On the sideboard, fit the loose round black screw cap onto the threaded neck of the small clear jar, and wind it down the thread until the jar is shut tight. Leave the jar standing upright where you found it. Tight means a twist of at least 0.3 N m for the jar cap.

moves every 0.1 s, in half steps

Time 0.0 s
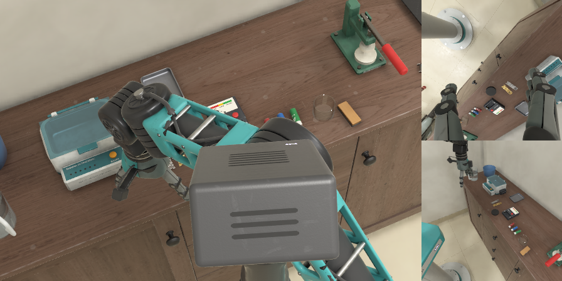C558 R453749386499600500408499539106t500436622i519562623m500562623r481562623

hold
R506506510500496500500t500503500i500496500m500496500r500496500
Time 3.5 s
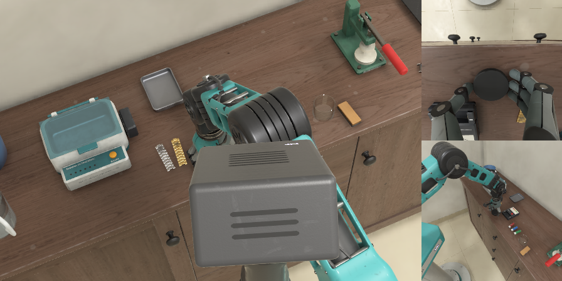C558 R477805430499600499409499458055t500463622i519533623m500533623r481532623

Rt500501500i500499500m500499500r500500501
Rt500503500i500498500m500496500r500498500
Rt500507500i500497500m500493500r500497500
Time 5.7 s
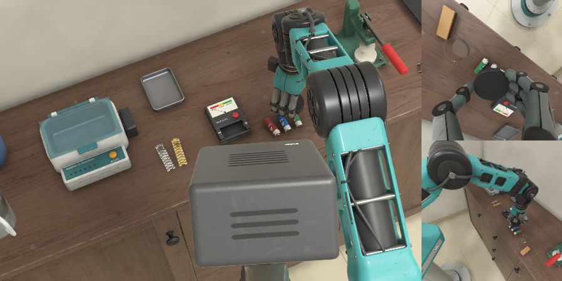C558 R523782452499600499453499412053t500465622i519527623m500533623r481528623

R588514541502468500500
R573516535502474500500
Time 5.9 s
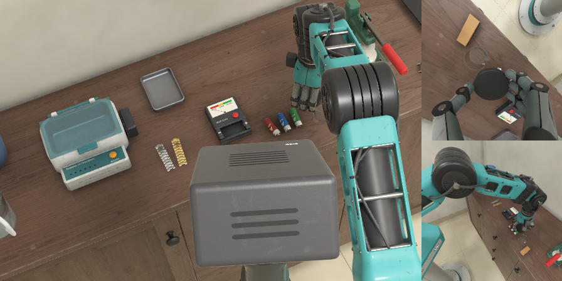C558 R532783456499600500463500407053t500465622i519527623m500533623r481528623

R553518526500480498500
R535514517500486498500
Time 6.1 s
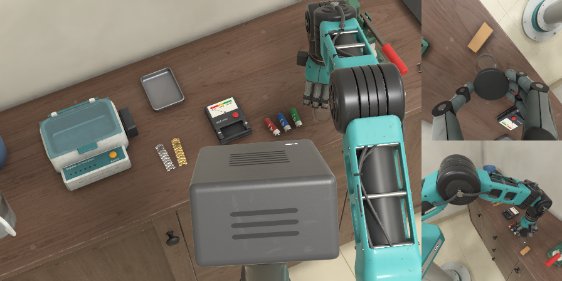C558 R537785459500600500470500405053t500465622i519527623m500533623r481528623

R520510511
R508504504500498500500
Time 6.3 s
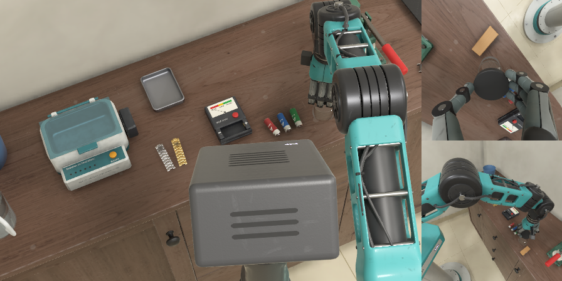C558 R539786460500600500471500404053t500465622i519527623m500533623r481528623

hold
hold
R500502500
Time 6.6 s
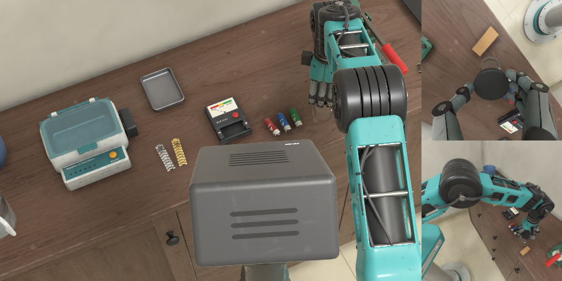C558 R539786460500600500472500404053t500465622i519527623m500533623r481528623

R506514500502500500500
R510528500
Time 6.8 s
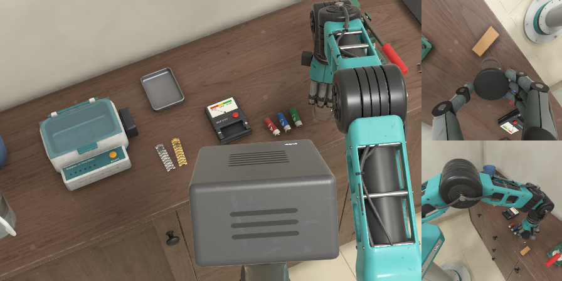C558 R539787460500600500472500404053t500465622i519527623m500533623r481528623

R508532500
R502530500
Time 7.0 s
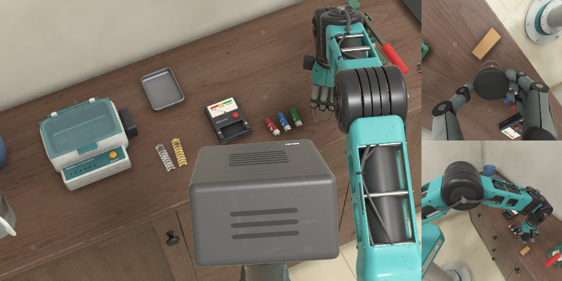C558 R540791460500600500472500404053t500465622i519527623m500533623r481528623

R500524500
R500518500
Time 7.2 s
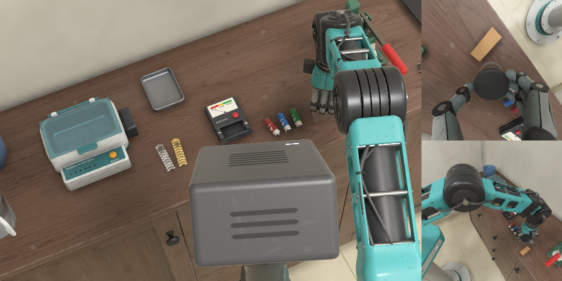C558 R540793460500600500472500404053t500465622i519527623m500533623r481528623

R500514500
R500512500t500508499m500492499r500497499
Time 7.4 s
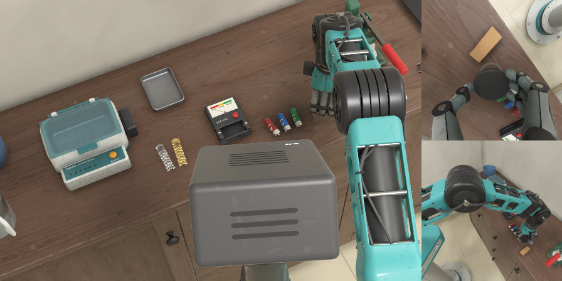C558 R540795460500600500472500404053t500465622i519527623m500533623r481528623

Rt500503500i500499500m500497500r500499500
Rt500499500i500501500m500501500r500501500
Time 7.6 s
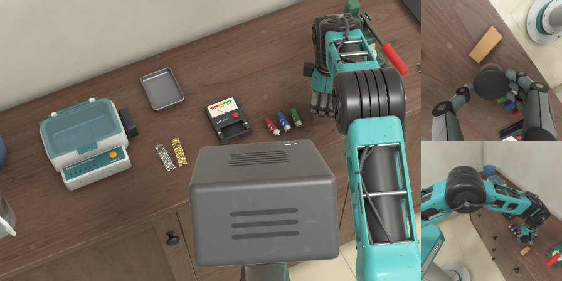C558 R540796460500600500472500404053t500465622i519527623m500533623r481528623

hold
Rt500499500i500502500m500501500r500501500
Rt500499500m500501500r500501500
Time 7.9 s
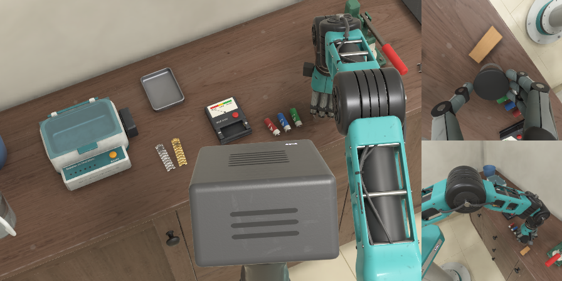C558 R540796460500600500472500404056t500463622i519528623m500534623r481529623

Rt500497500i500504500m500503500r500503500
Rt500496500i500504500m500504500r500504500
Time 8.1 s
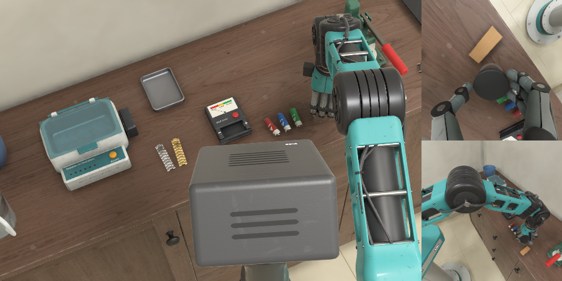C558 R540796460500600501472500404060t500462622i519531623m500536623r481531623

Rt500497500m500503500r500504500
Rt500499500i500506500m500501500r500506500
R500498500498500500500t500501500m500499500r500504500
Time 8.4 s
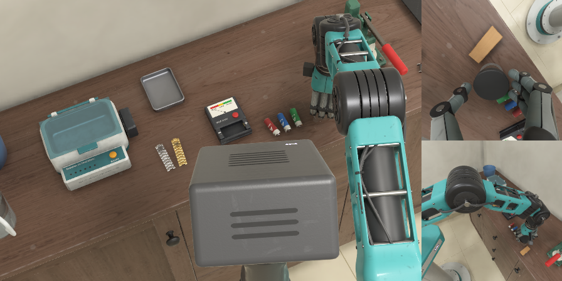C558 R540796460500600501472500404062t500460622i519533623m500538623r481534623

R500486500494500500500
R500478500492500502500
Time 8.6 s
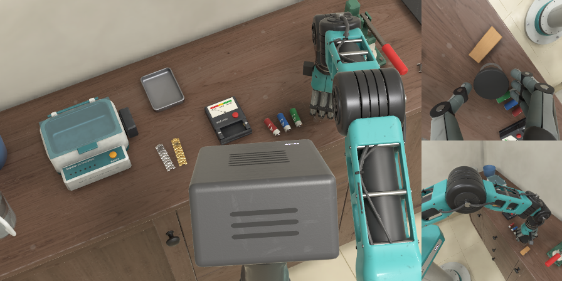C558 R540795460500600499472499404061t500461622i519536623m500537624r481536623

R500482500494500502500t500501500
hold
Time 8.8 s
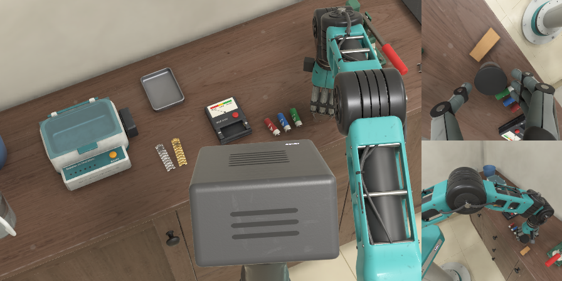C558 R540792460499600496472496404061t500461622i519536623m500537624r481536623

hold
R500500500t500502500i500498500m500499500r500498500
Rt500505500i500495500m500495500r500495500
Rt500508500i500491500m500492500r500492500
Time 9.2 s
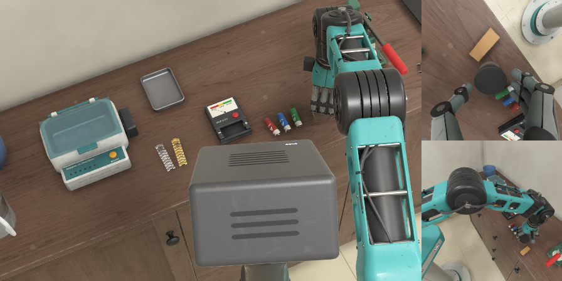C558 R540792460499600496472496404058t500462622i519535623m500536624r481535623

Rt500511500i500489500m500489500r500489500
Rt500502500i500499500m500499500r500499500
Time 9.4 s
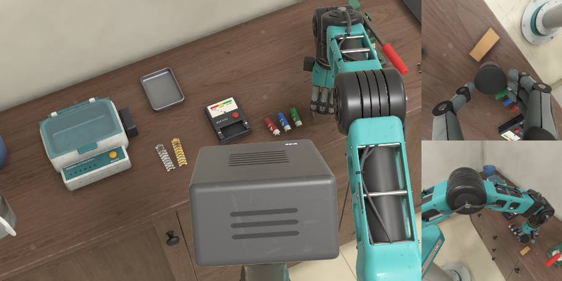C558 R540792460499600496472496404048t500467622i519529623m500530624r481530624

Rt500506499i500497499m500497499r500497499
Rt500501500i500498500m500498500r500498500
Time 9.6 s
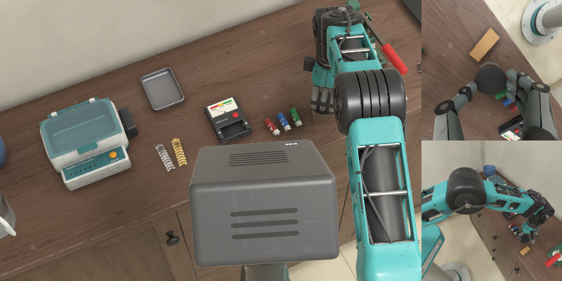C558 R540792460499600496472496404044t500470622i519528623m500529623r481528623

Rt500505500i500495500m500495500r500495500
Rt500502500i500499500m500499500r500499500
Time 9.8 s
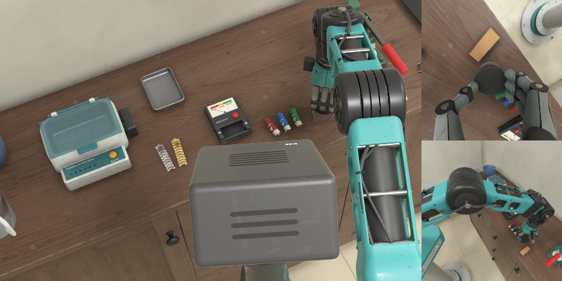C558 R540792460499600496472496404039t500472622i519525623m500526623r481525623

Rt500506499i500498499m500497499r500497499
Rt500502500i500499500m500498500r500499500
Rt500502500m500498500r500498500
Rt500505499i500497500m500497500r500497500
Rt500501500i500500501m500499500r500499500
hold
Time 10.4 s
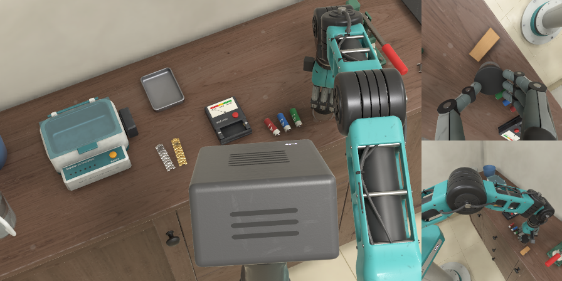C558 R540792460499600496472496404033t500476621i519524623m500523623r481523623

Ri500501500r500501500
Rt500499501
R500502500
R500514500500502500500t500499500
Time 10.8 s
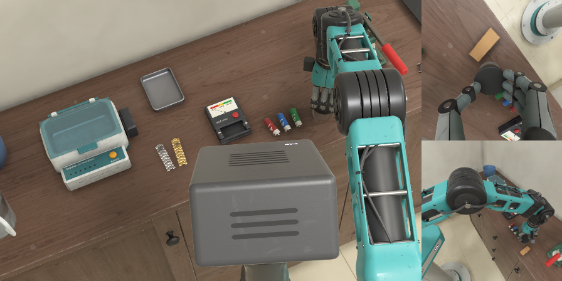C558 R540793460499600496472496404033t500475622i519524623m500523623r481524623

R500526500500506500500
R500530498500514500500
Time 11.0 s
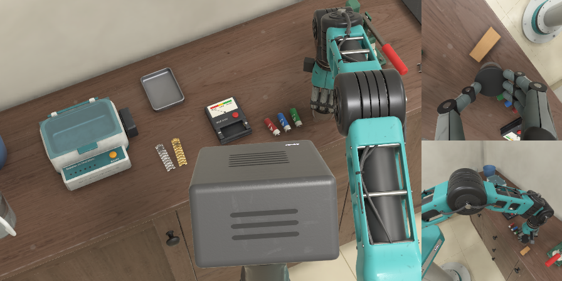C558 R540794461499600497469497405033t500476621i519524623m500524623r481524623

R498536494498526500500
R498538492496550500500
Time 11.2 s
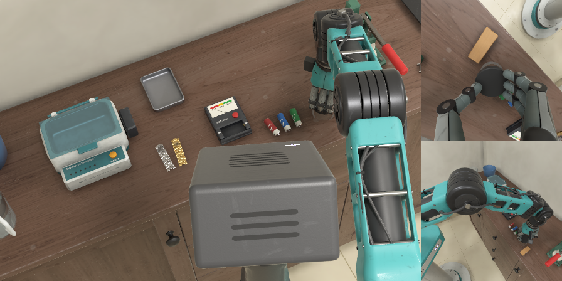C558 R540794461499600498458498409033t500477620i519524623m500525622r481524623

R498540490496574500500t500497502
R498540490496590500500m500501501
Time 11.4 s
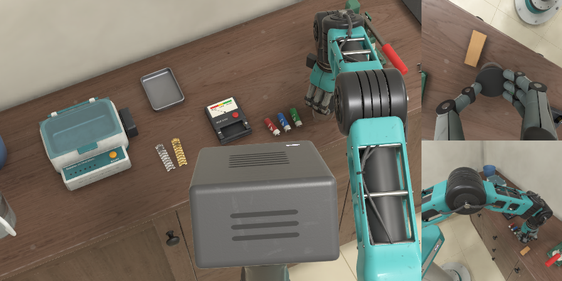C558 R540794460498600499433498426034t500476620i519524623m500525622r481524623

R498542490494596500500t500501501i500498500m500499501r500498500
R498542490494600500500t500505500i500496499m500498500r500496499
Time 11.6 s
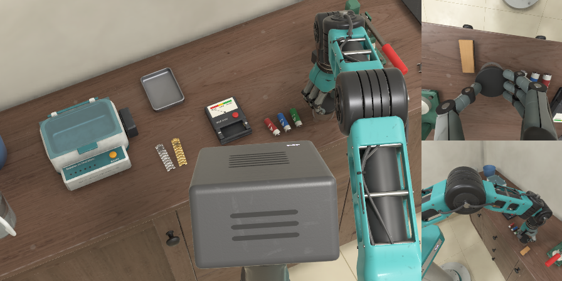C558 R540794460498600499411498454034t500477619i519524623m500525621r481523623

R498544490494600500500t500508500i500495499m500496501r500495499
R498544490496600502500
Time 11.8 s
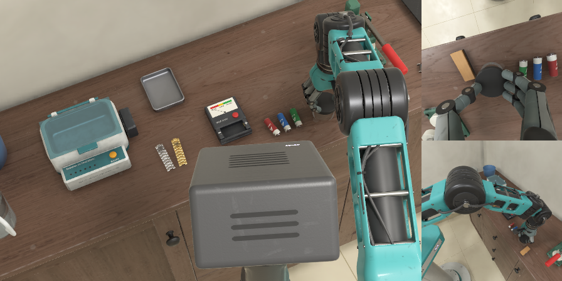C558 R540794460498600500401498488034t500477619i519522623m500525621r481523623

R498544490496600502500t500507500
R500544490496600502500
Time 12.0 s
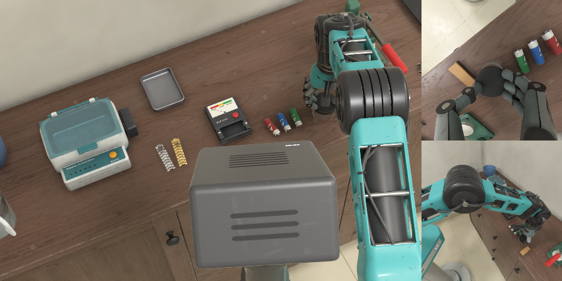C558 R540794460498600501403498524033t500477619i519522623m500525621r481523623

R498544492496600500500
R500544492496600500500t500506500m500496501
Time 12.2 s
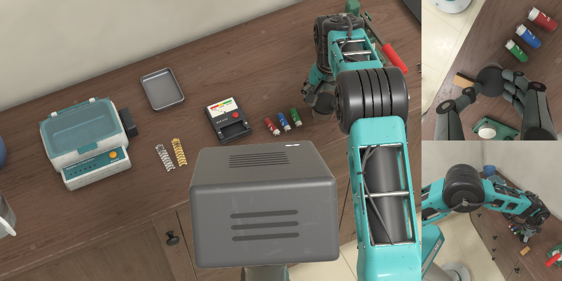C558 R540794460499600502418498557033t500477619i519523623m500526621r481524623

R500544492496600502500
R500544492498600502500t500505500i500497499r500496499
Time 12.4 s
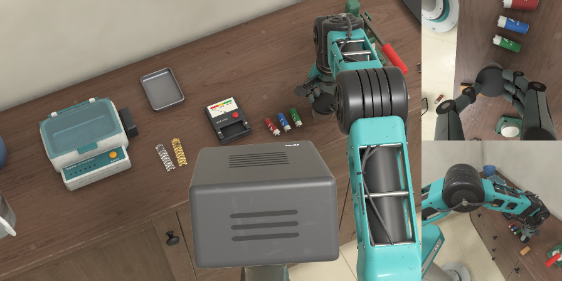C558 R540794460498600502443497582034t500477619i519523623m500526621r481524623

R500544492498600500500
R500544492496598498500
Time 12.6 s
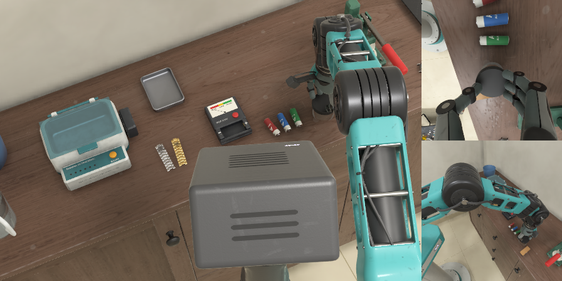C558 R540795460499600503476497597034t500478619i519523623m500526621r481524623

R502542492496600500500t500506500r500495499
R502544492498600500500t500507500i500496499m500495501r500494499
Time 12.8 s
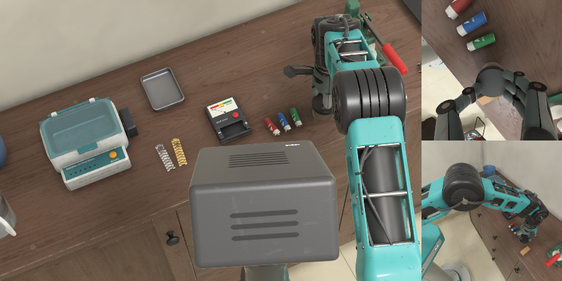C558 R539795460500600503511497599034t500478619i519523623m500526621r481524623

R504544492498600498500m500494501
R504544492496600498500i500495499
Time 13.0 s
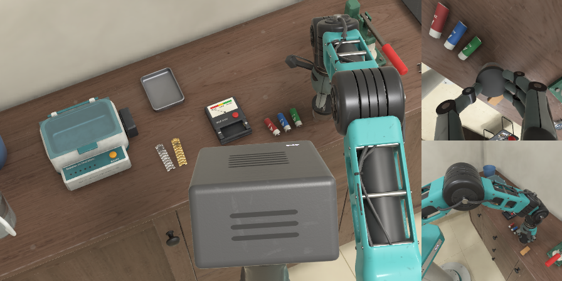C558 R539795460501600503545497589034t500478619i519523623m500526621r481524623

R504544492496602498500
R504544490496602498500
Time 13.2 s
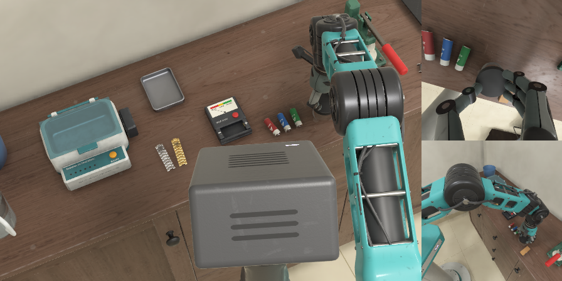C558 R539795460501600502574498567034t500478619i519523623m500526621r481524623

R504544490496600496500
R504544490496598496500
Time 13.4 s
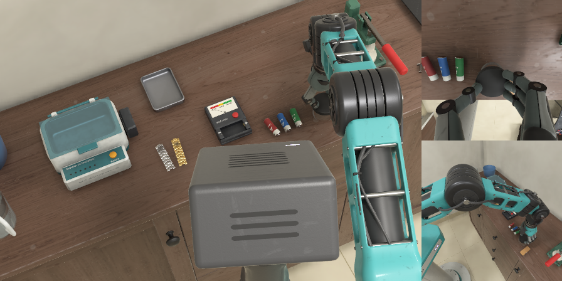C558 R539795460502600501593498537033t500478619i519523623m500526621r481524623

R504544488496594496500
R504544488496588498500
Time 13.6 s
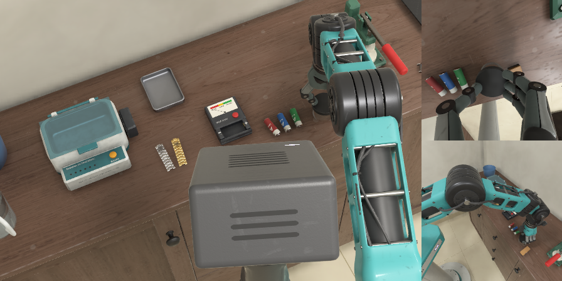C558 R539795460502600501600498505033t500478619i519523623m500526621r481524623

R504546488496580498500
R502546488494574496500
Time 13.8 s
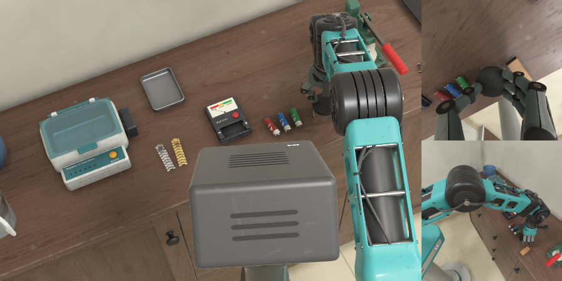C558 R540795460502600500597498478033t500477619i519523623m500526621r481524623

R502546488494568496500
R502546490494556498500
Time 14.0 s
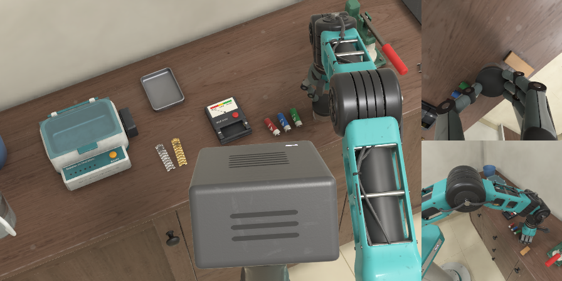C558 R540795460502600499590498457033t500477619i519523623m500526621r481524623

R500502502500482500500
hold
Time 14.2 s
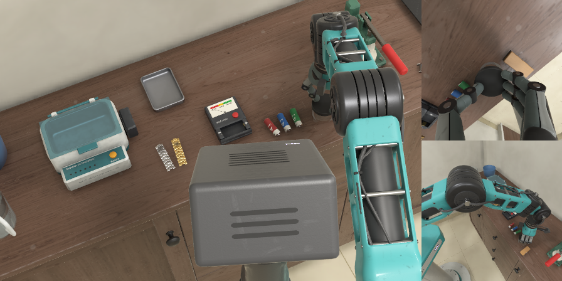C558 R540794460501600500595499468026t500481619i519520622m500523622r481521622

hold
Ri500499500m500497500r500499500
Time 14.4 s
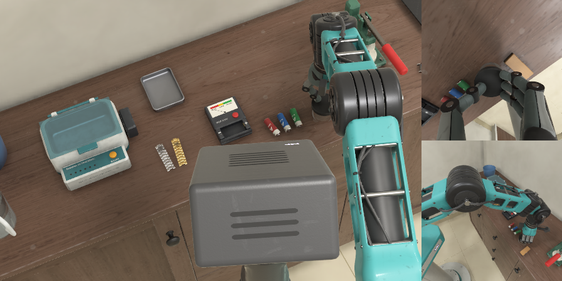C558 R540795460502600499595498469022t500484619i519519622m500521622r481519622

hold
R498502500t500500501
R498500500t500496502i500503501m500500501r500502501
Rt500491502i500506501m500503501r500505501
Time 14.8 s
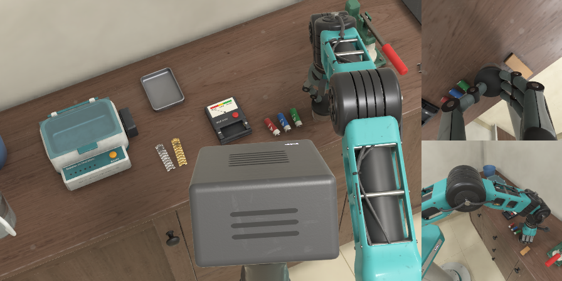C558 R540795460502600499595498468022t500484619i519519622m500521622r481519622

R500498500t500489502i500507501m500505501r500507501
R500496500t500488502m500505501r500507501
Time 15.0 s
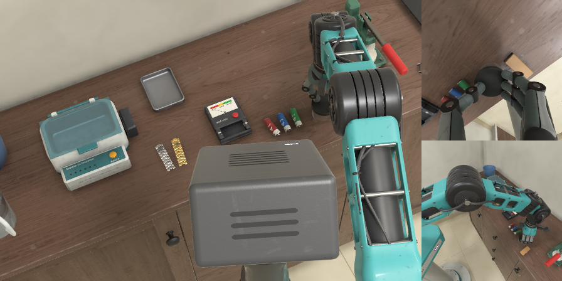C558 R540794460502600499595498468027t500480620i519523623m500522623r481522623

Rt500489502m500505501
R498494502t500491501m500502500r500502500
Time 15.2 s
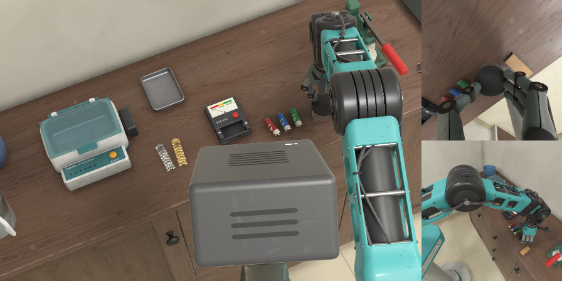C558 R540794460502600499595498468036t500474621i519525623m500525623r481526623

R500492502t500495501
R500482500i500503500m500502500r500502500
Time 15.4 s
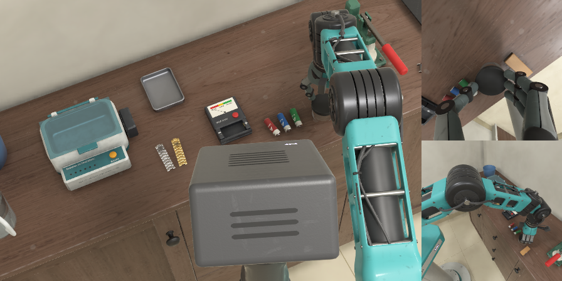C558 R540793460502600499595498468041t500470622i519526623m500526623r481526623

R500466496500500502500t500496500i500506500m500506500r500506500
R500446492500500504500t500494499i500509500m500509500r500509500
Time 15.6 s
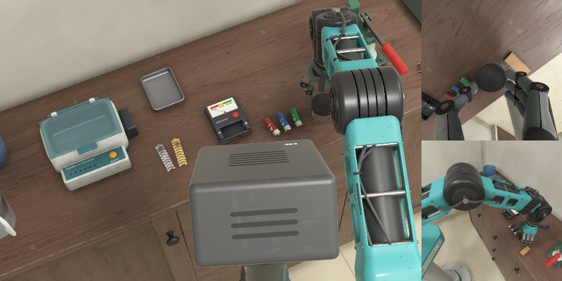C558 R540790460501600500595498468043t500469622i519527623m500527623r481528623

R503430486t500491499i500511500m500511500r500511500
R501428480t500489500i500512500m500512500r500511500
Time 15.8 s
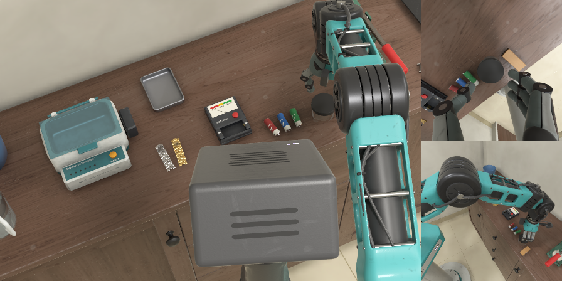C558 R540783459500600500595500468053t500465622i519533623m500533623r481534623

R501444480r500508500
R501464484i500505500m500505500
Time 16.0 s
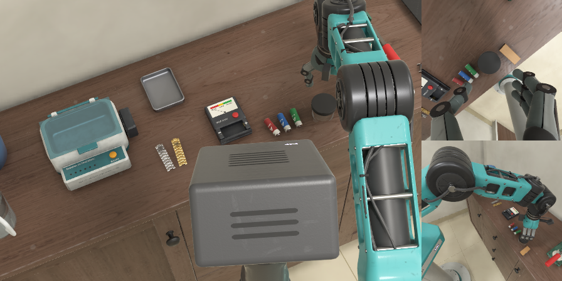C558 R540776456500600500595500468065t500460622i519540623m500540623r481539623

R500484492
R500496496500500500500
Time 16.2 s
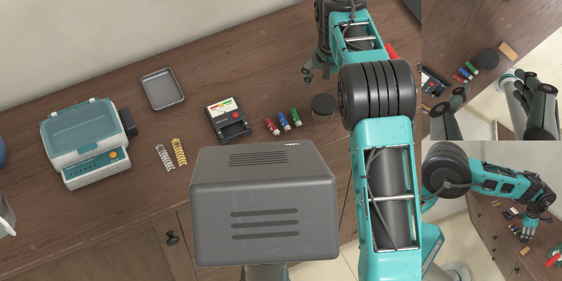C558 R540774455500600500595500468069t500457622i519541623m500541623r481541623

R500500500
hold
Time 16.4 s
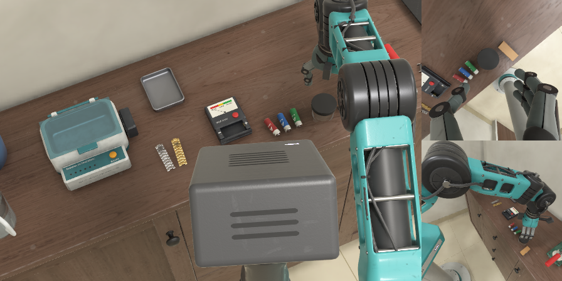C558 R540774455500600500595500468069t500457622i519541623m500541623r481541623

hold
hold
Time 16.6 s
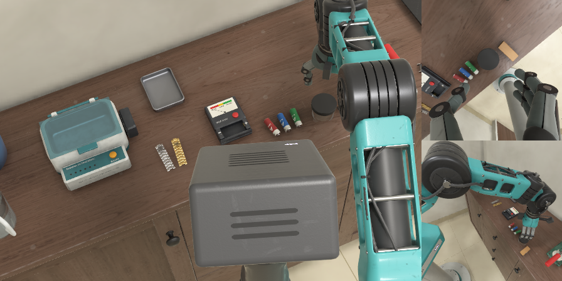C558 R540774455500600500595500468069t500457622i519541623m500541623r481541623

hold
hold
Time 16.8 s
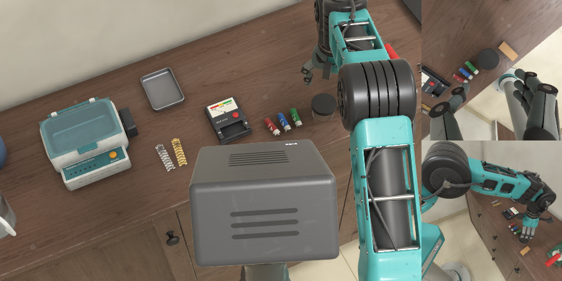C558 R540774455500600500595500468070t500457622i519541623m500541623r481541623

hold
hold
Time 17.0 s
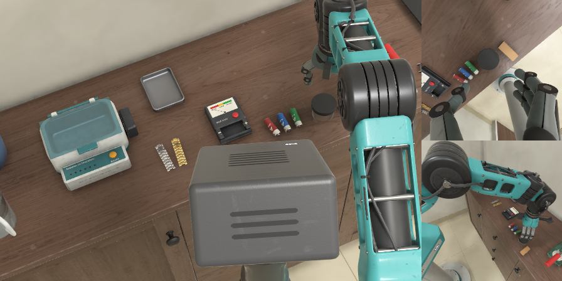C558 R540774455500600500595500468070t500457622i519541623m500541623r481541623

done
